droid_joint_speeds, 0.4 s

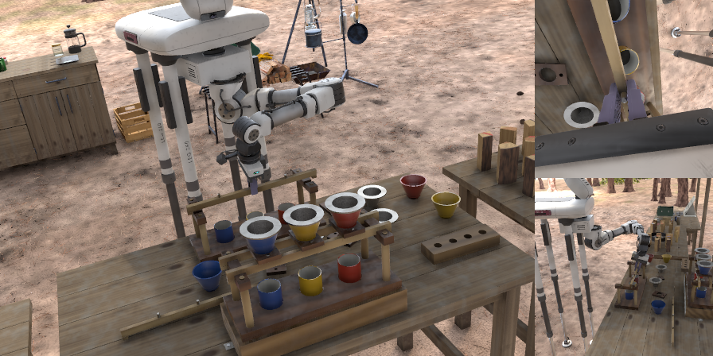R joints -43 97 85 128 -110 -95 17, 545 -119 191, -21 7 -97, -95 20 22, 11. Torso joints 659. Base. Camera 1960 -832 1010, -79 43 -45, 53 84 -12

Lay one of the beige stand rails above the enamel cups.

[-0.05, -0.05, 0.03, 0.02, 0.05, 0.02, 0.04, 1.00, 0.000, 0.000, 0.000, 0.000]
